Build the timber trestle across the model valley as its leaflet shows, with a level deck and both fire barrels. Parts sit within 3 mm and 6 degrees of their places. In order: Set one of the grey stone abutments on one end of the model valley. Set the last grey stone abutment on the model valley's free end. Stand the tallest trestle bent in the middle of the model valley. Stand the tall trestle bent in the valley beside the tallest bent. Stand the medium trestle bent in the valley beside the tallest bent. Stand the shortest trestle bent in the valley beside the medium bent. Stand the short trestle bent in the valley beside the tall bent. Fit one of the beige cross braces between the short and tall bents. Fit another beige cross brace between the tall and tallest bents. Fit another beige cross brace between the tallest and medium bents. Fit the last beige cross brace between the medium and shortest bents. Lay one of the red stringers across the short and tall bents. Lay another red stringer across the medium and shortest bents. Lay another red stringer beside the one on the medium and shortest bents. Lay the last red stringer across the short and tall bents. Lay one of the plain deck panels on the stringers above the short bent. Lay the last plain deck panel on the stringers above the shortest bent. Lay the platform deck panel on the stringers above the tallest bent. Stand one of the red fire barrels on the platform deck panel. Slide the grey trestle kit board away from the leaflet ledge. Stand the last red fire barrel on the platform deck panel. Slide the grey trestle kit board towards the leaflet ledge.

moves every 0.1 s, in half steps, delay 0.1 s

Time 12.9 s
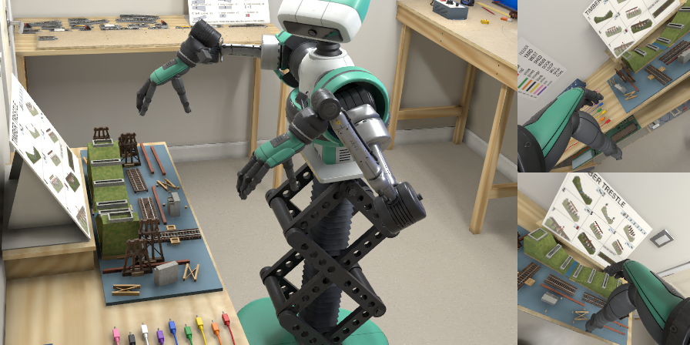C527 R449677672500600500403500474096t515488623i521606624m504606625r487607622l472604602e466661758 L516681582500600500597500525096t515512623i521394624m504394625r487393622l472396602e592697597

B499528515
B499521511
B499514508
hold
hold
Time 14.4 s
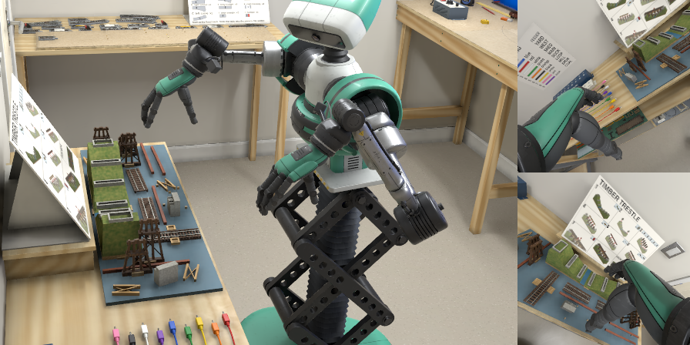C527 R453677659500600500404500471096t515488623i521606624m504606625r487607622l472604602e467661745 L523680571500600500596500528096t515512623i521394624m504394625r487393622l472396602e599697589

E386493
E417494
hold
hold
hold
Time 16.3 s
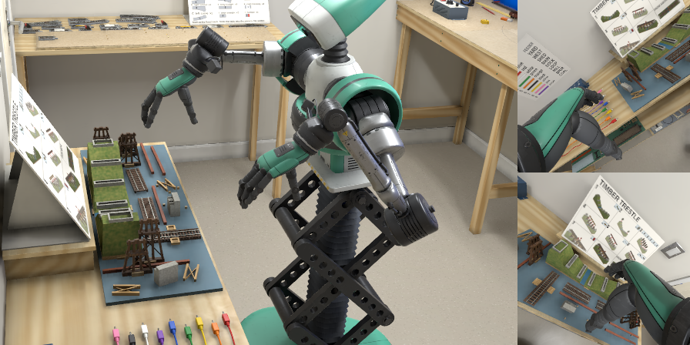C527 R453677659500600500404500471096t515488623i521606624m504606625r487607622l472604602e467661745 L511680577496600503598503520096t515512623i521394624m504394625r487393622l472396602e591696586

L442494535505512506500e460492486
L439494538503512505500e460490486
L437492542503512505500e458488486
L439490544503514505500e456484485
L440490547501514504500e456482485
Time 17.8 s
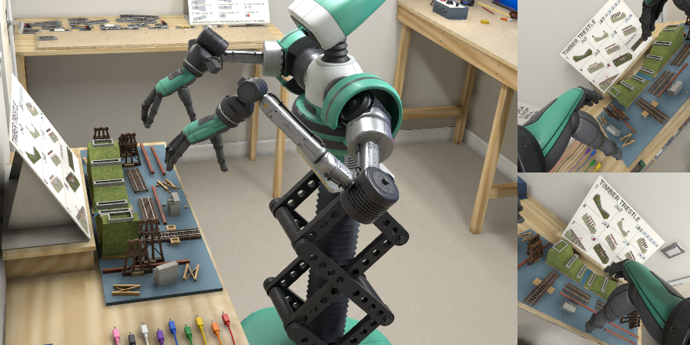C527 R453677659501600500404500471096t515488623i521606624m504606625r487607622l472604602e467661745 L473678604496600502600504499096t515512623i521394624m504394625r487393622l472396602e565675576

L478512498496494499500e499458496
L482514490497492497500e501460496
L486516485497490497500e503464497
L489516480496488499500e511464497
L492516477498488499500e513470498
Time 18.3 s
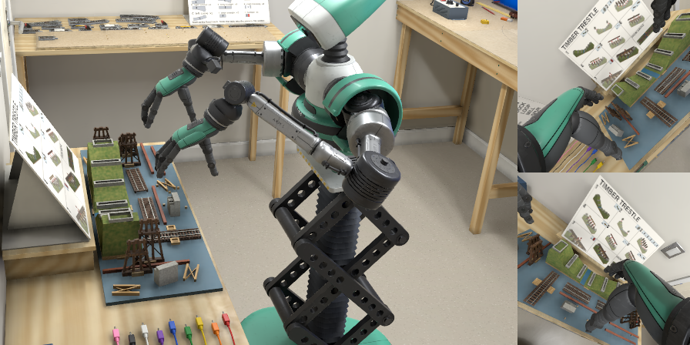C527 R453677659501600500404500471096t515488623i521606624m504606625r487607622l472604602e467661745 L468682601499600498600501507096t515512623i521394624m504394625r487393622l472396602e566666575

L496514472498488499500e515476498
L496516470499488498500e511478499
L498514470500488500500e513480500
L500514471500488500500e513482500
L502516471500488500500e513490500
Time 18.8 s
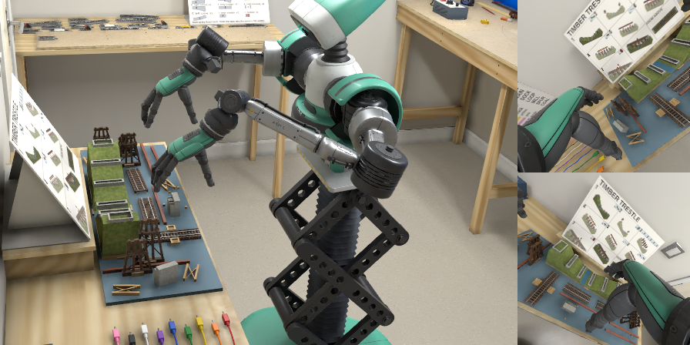C527 R453677659501600500404500471096t515488623i521606624m504606625r487607622l472604602e467661745 L467686594500600498598500518096t515512623i521394624m504394625r487393622l472396602e569661575

L502512471502488501500e515488498
L504512474502490501500e515490498
L504508478502492501500e513492500
L504508480500492500500e509496498
L503508484500494500500e505496497
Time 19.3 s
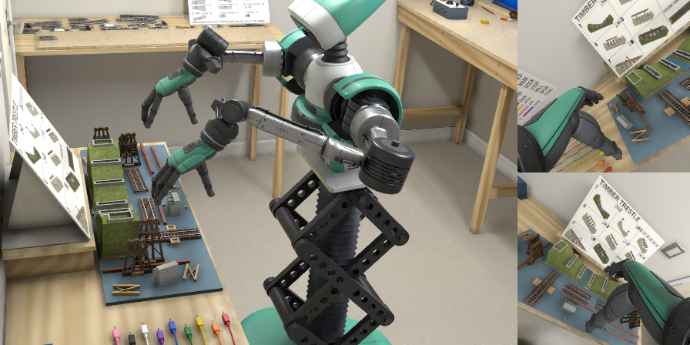C527 R453677659500600500404500471096t515488623i521606624m504606625r487607622l472604602e467661745 L468689588500600499597500526096t515512623i521394624m504394625r487393622l472396602e572658575

L501506488500496500500e504498499
L502502492e504498499
L501502496500498500500e502500501
Le502500499
hold
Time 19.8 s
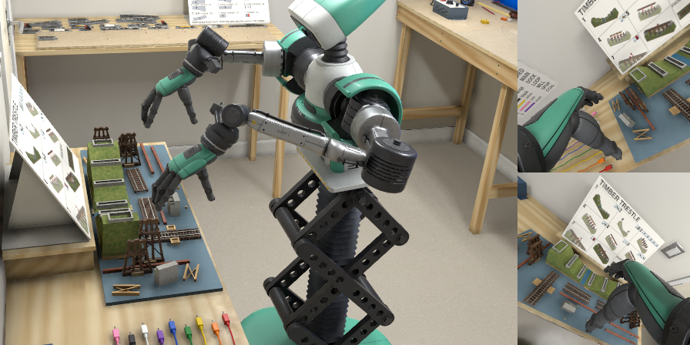C527 R453677659500600500404500471096t515488623i521606624m504606625r487607622l472604602e467661745 L468690586500600500596500528096t515512623i521394624m504394625r487393622l472396602e573658575

hold
hold
R502500499499500498500
R505504497497500495500
R508510494493500489500e499502504
R514514489490500485500e499500510
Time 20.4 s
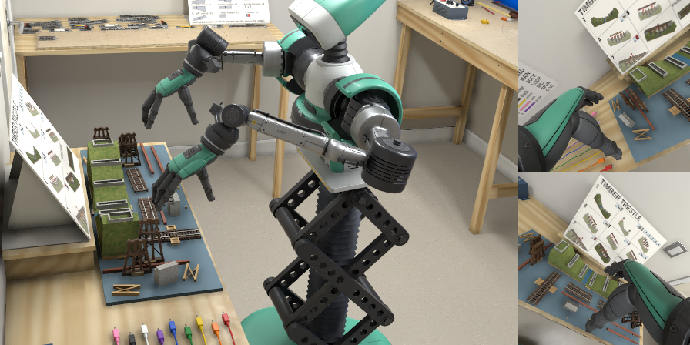C527 R454678658504600497404503471096t515488623i521606624m504606625r487607622l472604602e467662745 L468690586500600500596500528096t515512623i521394624m504394625r487393622l472396602e573658575

R519516487485502479500e499502510
R524516482483504474500e499504510
R531520480481504467500e499508512 L502500501
R536518477477506460500e499508516
R540516477474510453500e499508518
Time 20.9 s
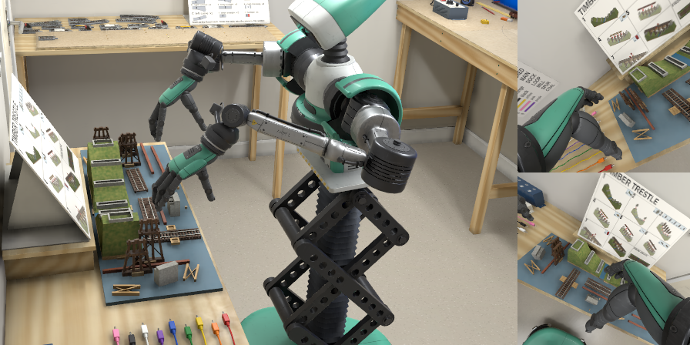C527 R462682653528594482407523472096t515488623i521606624m504606625r487607622l472604602e467663749 L468690586500600500596500528096t515512623i521394624m504394625r487393622l472396602e573658575

R545510476472514446500e499508525
R549502475470518439500e499510525
R550488473468522432500e500510527
R548478472468526424500e500512527
R541464473471532416500e501512532
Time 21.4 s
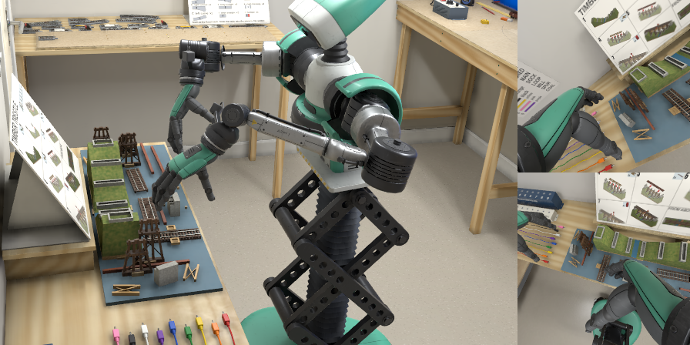C527 R476680645566559453426563475096t515488623i521606624m504606625r487607622l472604602e467665755 L468690586500600500596500528096t515512623i521394624m504394625r487393622l472396602e573658575

R530452476473536409500e502514530
R515438477475540401500e503514532
R495428482477544393500e504516535
R472422488479548387500e504516535
R447420495481550382500e505516539
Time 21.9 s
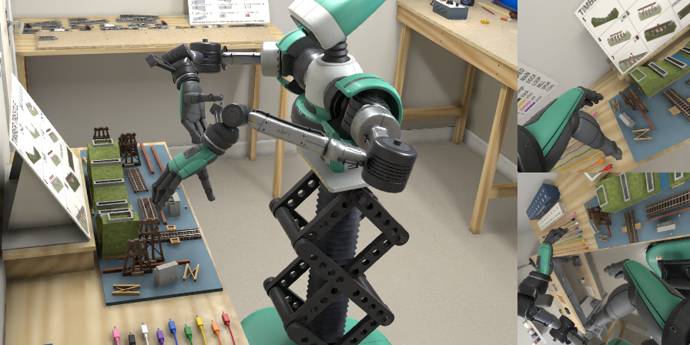C527 R477661638562485423491596474096t515488623i521606624m504606625r487607622l472604602e468668762 L468690586500600500596500528096t515512623i521394624m504394625r487393622l472396602e573658575

R420426501485550376500e507514540
R397434511486550373500e508510538
R379446522488548371500e509510538
R368462536488546371500e510506543
R362476549486544371500e512496545
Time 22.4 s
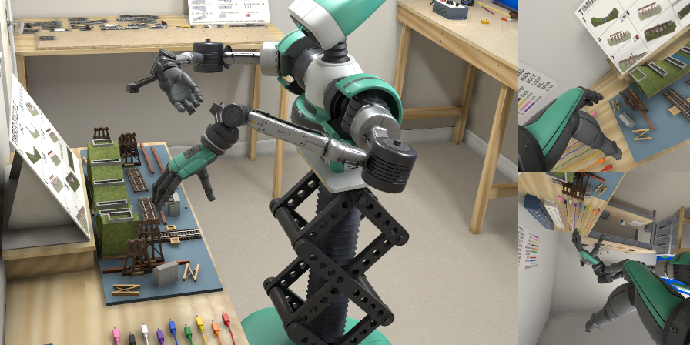C527 R448645642482449416568555451096t515488623i521606624m504606625r487607622l472604602e469670772 L468690586500600500596500528096t515512623i521394624m504394625r487393622l472396602e573658575

R363492561485544375500e514492546
R370504572486542379500e515490546
R384514580485540383500e517484549
R397522586484538387500
R413532589482536390500
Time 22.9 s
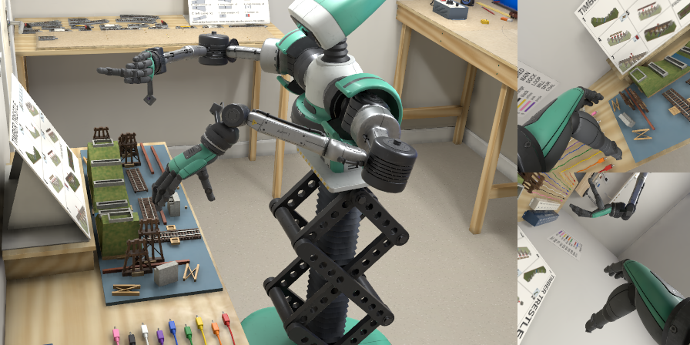C527 R415648660421497439560472425096t515488623i521606624m504606625r487607622l472604602e473666784 L468690586500600500596500528096t515512623i521394624m504394625r487393622l472396602e573658575

R428538593483536395500
R443546600482538399500e527478550
R457552608484542399500e531480551
R473564619486546400500e535482552
R489568628491548405500e542478556
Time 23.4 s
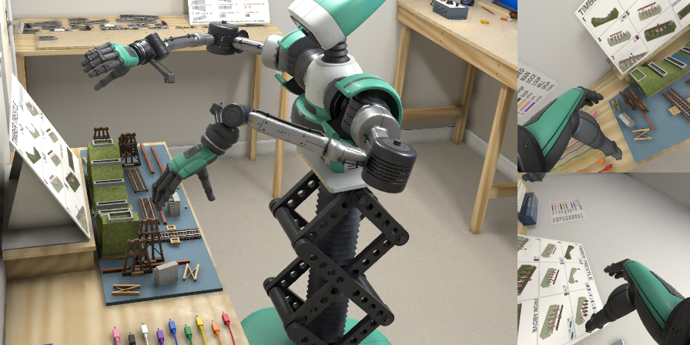C527 R401664687431561461487437424096t515488623i521606624m504606625r487607622l472604602e480661796 L468690586500600500596500528096t515512623i521394624m504394625r487393622l472396602e573658575

R502568634496550415500e543482552
R513560631503548428500e544482549
R524556624507546440500e540490541
R530548617509542448500e541492539
R533544608511538455500e538496534
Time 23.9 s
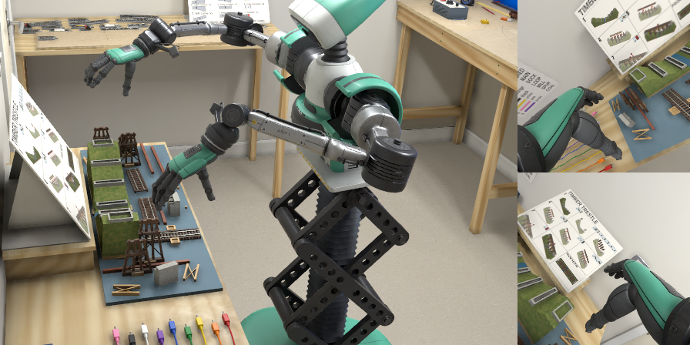C527 R407681720468593483426465443096t515488623i521606624m504606625r487607622l472604602e491658808 L468690586500600500596500528096t515512623i521394624m504394625r487393622l472396602e573658575

R533534600511534464500e535498529
R535528587511532470500e531500524
R534524577510528474500e527500523
R531518564509522478500
R526514554510518482500
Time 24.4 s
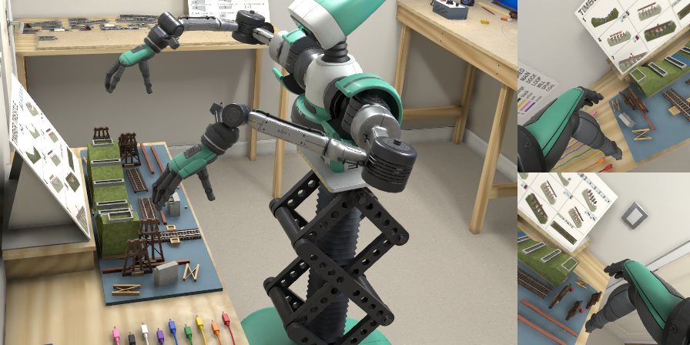C527 R416689742492600496407491464096t515488623i521606624m504606625r487607622l472604602e500658815 L468690586500600500596500528096t515512623i521394624m504394625r487393622l472396602e573658575

R522510540508514486500
R517508528505510489500
R509504517502508492500
R503500509
hold
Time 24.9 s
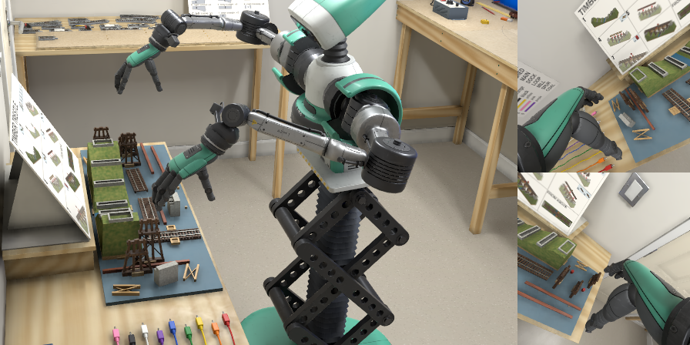C527 R420690749500600500404500472096t515488623i521606624m504606625r487607622l472604602e502658816 L468690586500600500596500528096t515512623i521394624m504394625r487393622l472396602e573658575

R500500500
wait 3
Li499500500m500510500r500504501
Li497500500m500534493r500524499l501512505
Li495500500m501555471r501558481l505543504
Li495500500m502550457r502560455l507563481
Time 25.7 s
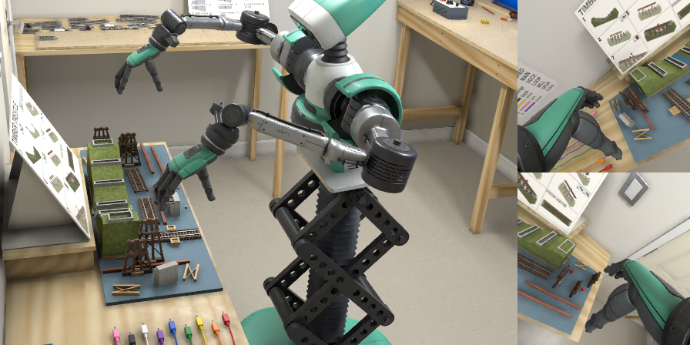C527 R420691749500600500404500472096t515488623i521606624m504606625r487607622l472604602e502658816 L468690586500600500596500528086t515512623i518394624m504428617r487421620l473411608e573658575

Lm502528461r502540450l505551457
Lr502512466l503524457
Lm500502492
Lm500501494l501499491
Lm500500496r500500498
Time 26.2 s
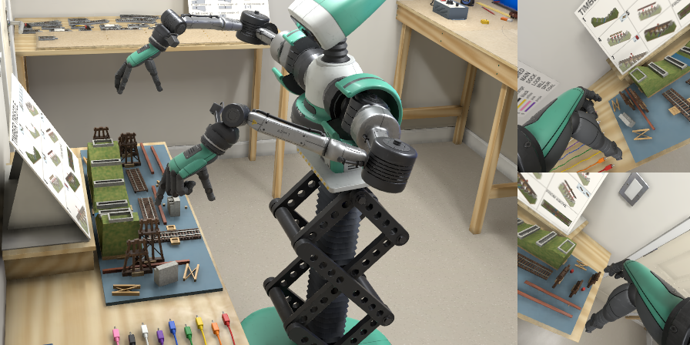C527 R420691749500600500404500472096t515488623i521606624m504606625r487607622l472604602e502658816 L468690586500600500596500528072t515512623i515395624m506457577r490460570l479462563e573658575

Lr500500498l500499497
L500502500500498500500t500495502i500511502r500499496
L499508498500494500500t500489502i500517502
L497528495502490501500t500489501i500516501
L493554494502484501500t500488500i500511500
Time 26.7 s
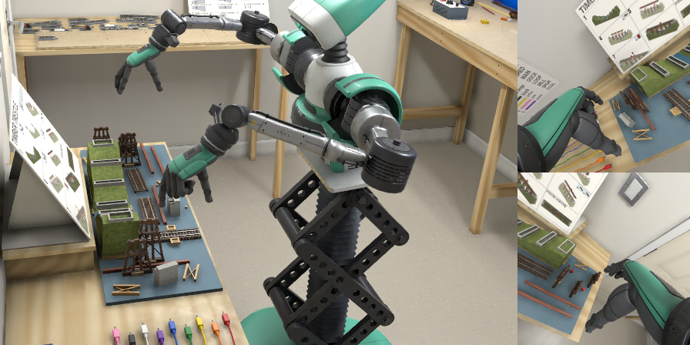C527 R420690749500600500404500472096t515488623i521606624m504606625r487607622l472604602e502658816 L468692585500600500595500532055t515503625i515410626m506456575r490459566l479461560e573658575

L486584492500480500500t500490500i500504500
L474602490500474500500t500496500i500501500
L468604488500474500500t500490500i501513499m500500498r500500499l500500499
L468594488500476500500t500499500i500501500m500500499r500501500l501500500e458508502
L474574490499480502500t500497500i500499500m500501500
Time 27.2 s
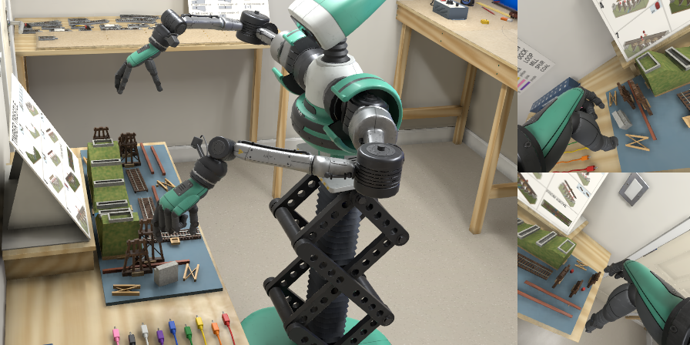C527 R420691749500600500404500472096t515488623i521606624m504606625r487607622l472604602e502658816 L462716583501600501586499550037t515491625i516422625m506456573r490460565l479461559e566662575

L479554494499486502500i499494500m500500501r500500501
L488538497499492502500
L494522498
L500512500
hold
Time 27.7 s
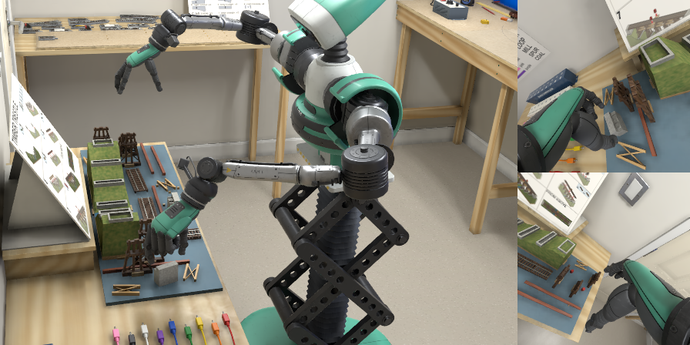C527 R420691749500600500404500472096t515488623i521606624m504606625r487607622l472604602e502658816 L459725582500600500583500556040t515491625i515416625m506456574r490460566l479461560e562663575

hold
hold
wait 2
L500508500
L500518500
L500528500
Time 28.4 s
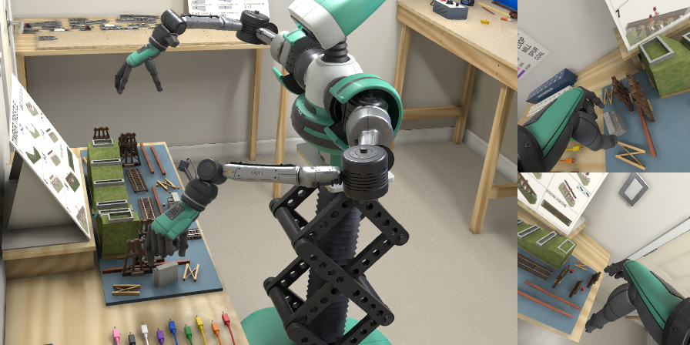C527 R420691749500600500404500472096t515488623i521606624m504606625r487607622l472604602e502658816 L459727582500600500583500556040t515491625i515416625m506456574r490460566l479461560e562664575

L498532499
L501532498
L500524500
L500514500
L500508500
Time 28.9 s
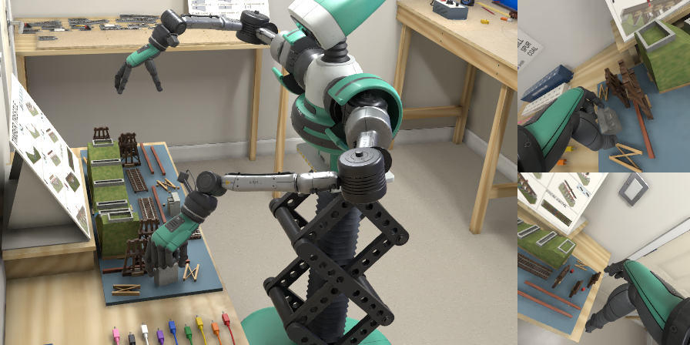C527 R420691749500600500404500472096t515488623i521606624m504606625r487607622l472604602e502658816 L459733581500600500583500556040t515491625i515416625m506456574r490460566l479461560e560665576

hold
hold
hold
Lt500495500i500506500
Lt500490500i500511500
Lt500497500i501504500r500500499
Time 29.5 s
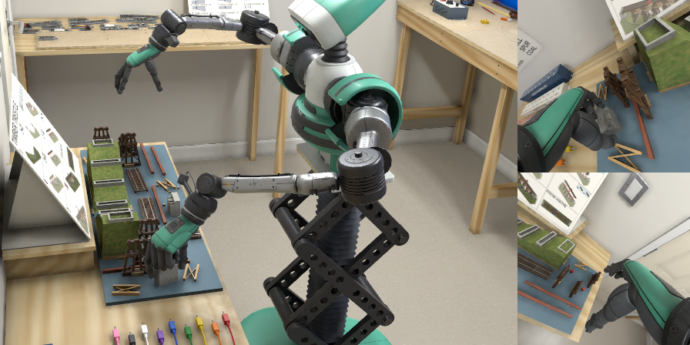C527 R420691749500600500404500472096t515488623i521606624m504606625r487607622l472604602e502658816 L459734581500600500583500556034t515487625i515421625m506456574r490460566l479461560e560666576

Lt500489499i501511499m500500498r500500498l500500498
Lt500500499i500503500m500500499r500500499l499500500
Lt501490498i501512498m500500498r500500499l500500499
Lt501480496i502521495m500500497r500500497l500500498
Lt502475495i503524494
Lm500500497r500500497l501500497
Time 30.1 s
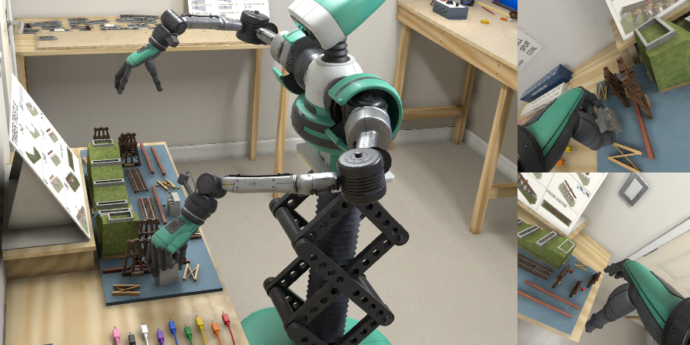C527 R420691749500600500404500472096t515488623i521606624m504606625r487607622l472604602e502658816 L459734581500600500583500556027t515483624i515426625m506456571r490460564l479461558e560666576

Lt502473494i503525493m500500497r500500497
Lm500500497l501499498
Lm500500497r500500497l500500498
hold
L499498502m500500497r500499497l500500498
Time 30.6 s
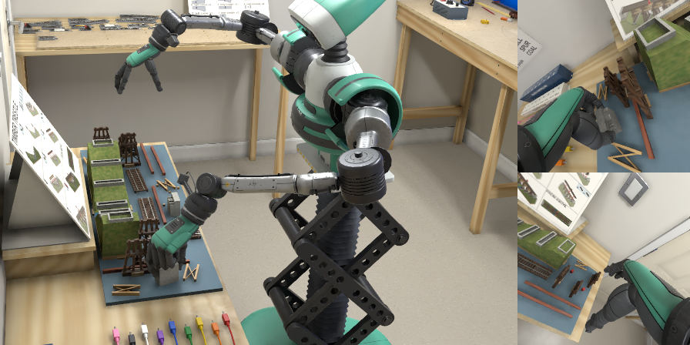C527 R420691749500600500404500472096t515488623i521606624m504606625r487607622l472604602e502658816 L459734581500600500583500556027t515483624i515426625m506456566r491460559l479460554e560666576

L500492500
L500484500
L500472500t502474494m500499498r499499499l500499499
L499458502499502502500
L499440502499506502500
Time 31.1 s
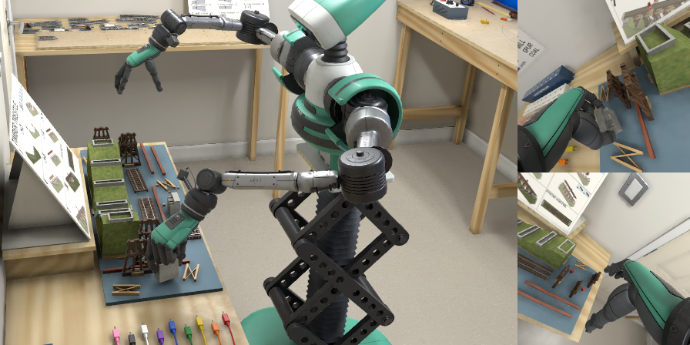C527 R420691749500600500404500472096t515488623i521606624m504606625r487607622l472604602e502658816 L459729581499600500583501556027t515483624i515426625m506455563r490459557l479459552e561665575

L497424503499510502500i503524494r500499499l500499499
L491406508497512503500e509474498
L485398514497514503500
L474398524499514504500t501476495r500499499
L461408534499514504500
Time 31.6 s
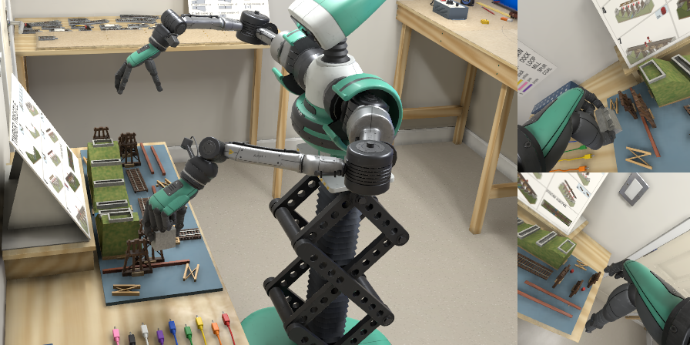C527 R420690749500600500404500472096t515488623i521606624m504606625r487607622l472604602e502658816 L456706584496600499588504547027t515483624i515426625m506455563r490458556l478458551e562659575

L444432548499514504500t501477495i503523494
L430458561497514503500t502478496i503522495
L421488568498514506500t502479496i503521495e422484523
L421506570498512506500t501479496
L429518562498512506500i502520495
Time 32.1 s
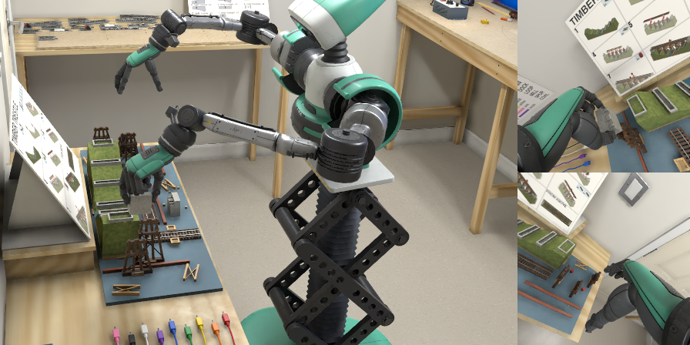C527 R420691749500600500404500472096t515488623i521606624m504606625r487607622l472604602e502658816 L438697599492600498593508536028t515483624i516426625m506455563r490457556l478458551e545655580

L443522552499510504500i502521495
L461526532499508504500t502478496
L478528518
L492522506
L499514502
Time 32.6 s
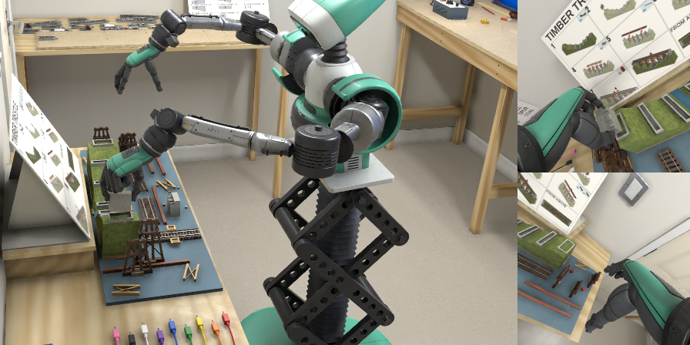C527 R420691749500600500404500472096t515488623i521606624m504606625r487607622l472604602e502658816 L429704607491600498595510530027t515483624i516426625m506455563r490457556l478458551e536657584

L501506498499500502500
hold
hold
L502498501
hold
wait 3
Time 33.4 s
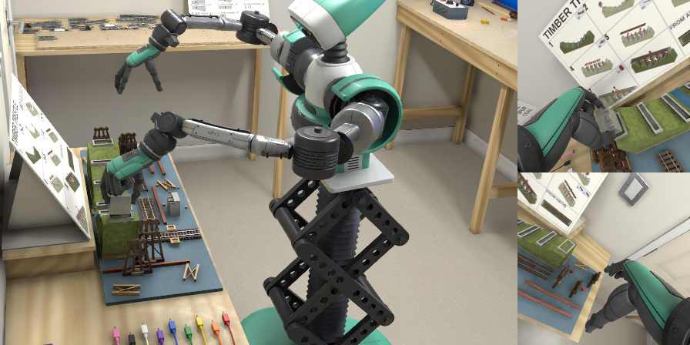C527 R420691749500600500404500472096t515488623i521606624m504606625r487607622l472604602e502658816 L429704607490599497595511530027t515483624i516426625m506455563r490457556l478458551e536658584

L500502500502500501500
L500506500504498499500t503479496i502520495
L502508501
L502506501
L502506501
Lt501478495i502521495
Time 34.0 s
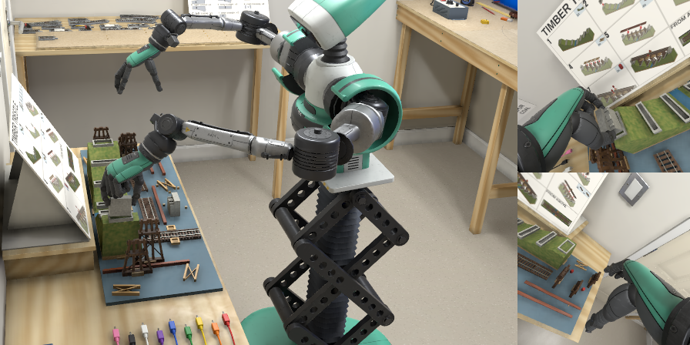C527 R420691749500600500404500472096t515488623i521606624m504606625r487607622l472604602e502658816 L429706607490600499594510531028t516483624i516426625m506455563r490457556l478458551e536658584

L504504501
L506502502
L502504501502500494500
L496504499503500488500
L494506498504500487500
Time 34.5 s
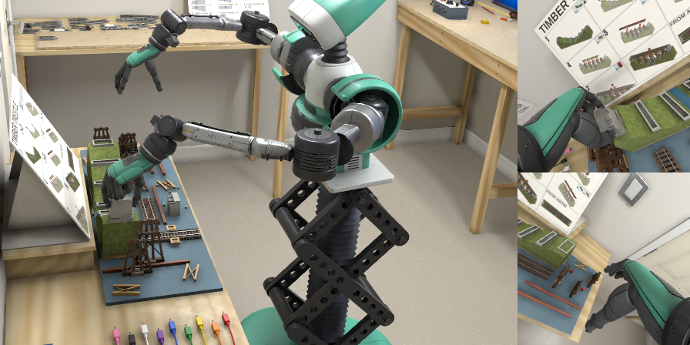C527 R420690749500600500404500472096t515488623i521606624m504606625r487607622l472604602e502658816 L429707607494600500595506532027t515483624i515426625m506455563r490457556l478458551e535659584

L494504498503500488500
Lt502480496
hold
L500498500
L500498500500500500500
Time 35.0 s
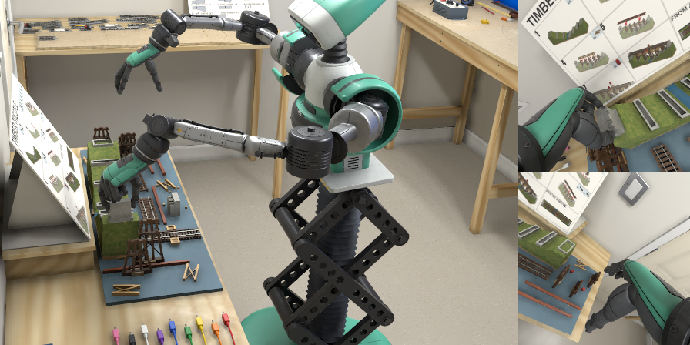C527 R420691749500600500404500472096t515488623i521606624m504606625r487607622l472604602e502658816 L429708607499600502595500531027t515483624i515426625m506455563r490457556l478458551e533658586

hold
hold
Rm500499500
Ri498500500m500485500r500492501l500498501
Ri496500500m500453485r500462496l502480507
Ri495500500m501444465r502437471l505448498
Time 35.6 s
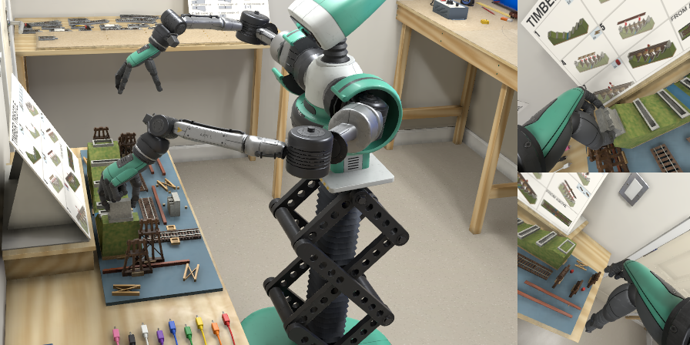C527 R420691749500600500404500472094t515488623i519606624m504587624r487594623l472599605e502658816 L429708607499600502595500531027t515483624i515426625m506455563r490457556l478458551e533658586

Ri496500500m502457453r502445450l507437471
Rm502481463r502472451l505457452
Rr501495472
hold
Rr500500497
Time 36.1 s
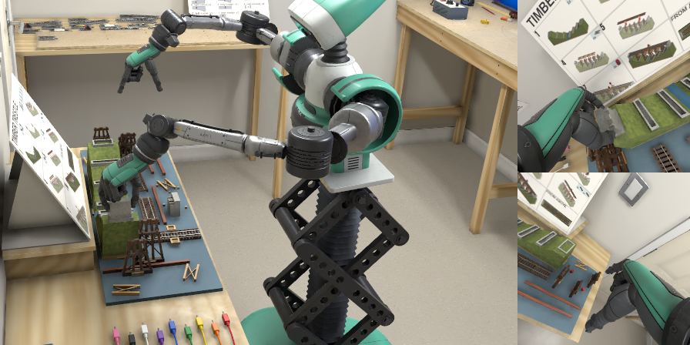C527 R420691749500600500404500472072t515488623i515605624m506544575r490540568l478539562e502658816 L429708607499600502595500531027t515483624i515426625m506455563r490457556l478458551e533658586

Rr500500498l501500498 L500500500
L500504500501500498500
L500506500t501490499i501510499
Lt500500501i500501500
Lt500501500i500499500
Lt500501500i500498500
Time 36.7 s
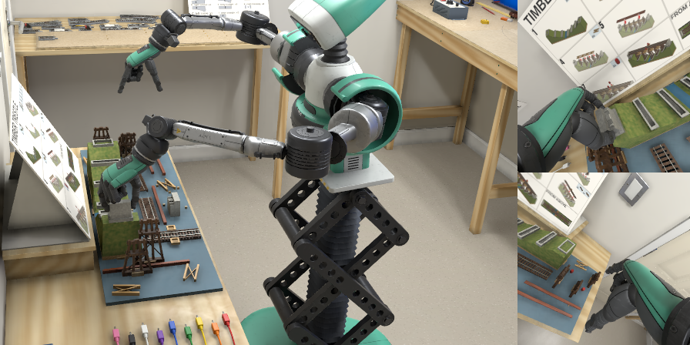C527 R420691749500600500404500472072t515488623i515605624m506543575r490540566l479539560e502658816 L428709607500600502595499531030t515485625i515425626m506455563r490457556l478458551e533659586

Lt500501499i500498500
Lt500502500i500497500
Lt500505500i500494500m500501504r500501504l501502502
Lt500504500m500502507l501503503
Lt500502500m500501509r500502507l500502505
Lr500501504
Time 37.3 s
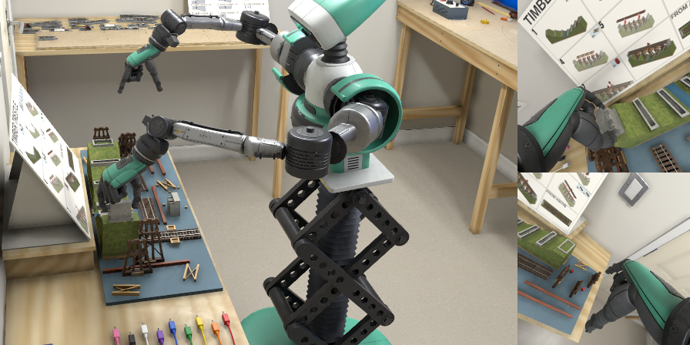C527 R420691749500600500404500472072t515488623i515605624m506543575r490540566l479539560e502658816 L429709607500600502595499531037t515490624i515418626m506457568r490458559l479461553e533659586

R504496493t500505502i500490502 L500494500m500499504l500500502
R508492481t500511502i500484502 L500488500m500500502r500500502l501500502
R516492459t500511501i500484501 L500476500m500500502e499484502
R526498435t500512500i500489500 L500462500r500500502
R537506409t500510500i500490500 L515448500r500500502l500500502
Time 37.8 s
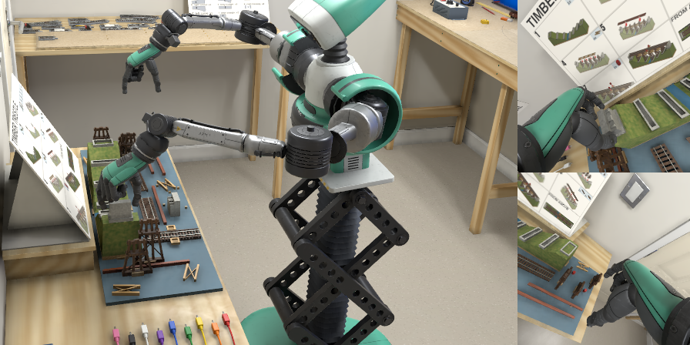C527 R422689744500600500404500472053t515499625i515589626m506543575r490540566l479539560e499657814 L428706607500600502595499531037t515490624i515418625m506457574r490459564l479461557e533656586

R543514392t500511500i500488500 L540442499
R549516379t500512500i500489500e441482451 L570444489
R550518375t500510500i500495500e438476442 L592450471498502499500l500500501
R550520375t500510500i500496500 L605464450
R549522377t500502500i500494499m500500499 L607480436
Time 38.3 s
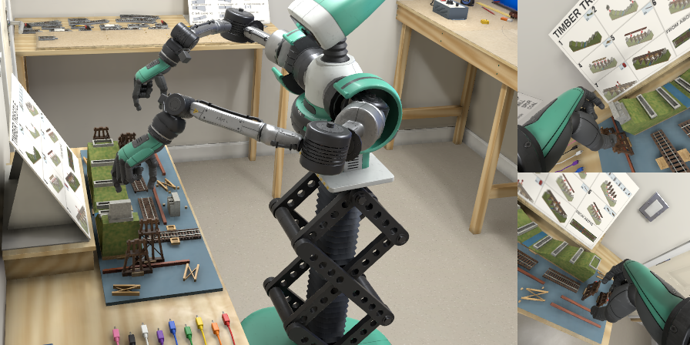C527 R433693715500600500404500472030t515515625i515576626m506543575r490540566l479539560e485653801 L443693604499600501595500531037t515489624i515418625m506456574r490459565l479461559e549654579

R549524377t501515497i502480495m500500497r500500498l500501498 L599494433
R549528379t500502500i499500500m500501500r501500500l500501500e444490402 L587504438
R548532381t500510498i500495499m500501500r500500499l500500499e451488392 L569508450
R547540383t499496501i498510502m500500502r500500501l500500501 L551512463500502500500
R544548386 L532514478
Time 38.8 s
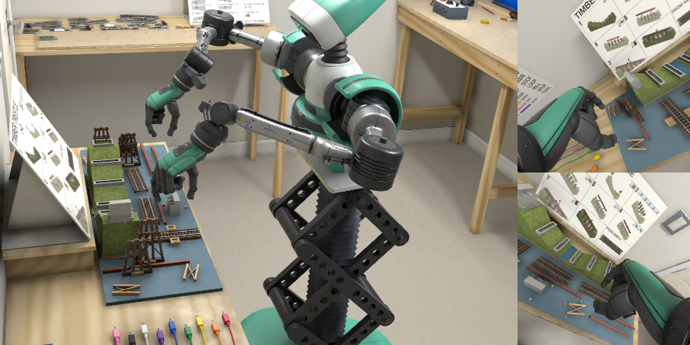C527 R446700685500600500404501472016t515525624i516567624m506544574r490540565l479539559e471651775 L465692589499600501595500530037t515489624i515418625m506456574r490459565l479461560e571658575

R543562392 L516514488
R537570409e484524406 L506508495
R528576433i500501500
R516570459498500501500
R508558479
